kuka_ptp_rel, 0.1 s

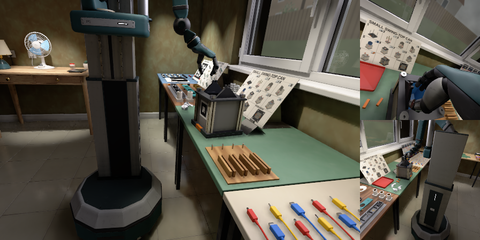R joints -82 45 127 -33 18, 102 483 982, -18 11 -98, 38 92 4, 34, tips 16 23 125, 23 71 126, 6 71 126. Torso joints 829. Base. Camera 1024 240 1095, -92 12 -36, 11 99 5

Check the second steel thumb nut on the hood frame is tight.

PTP_REL {A1 -0.56, A2 0.24, A3 -1.74, A4 1.56, A5 -3.46}
GRIP(33.5)
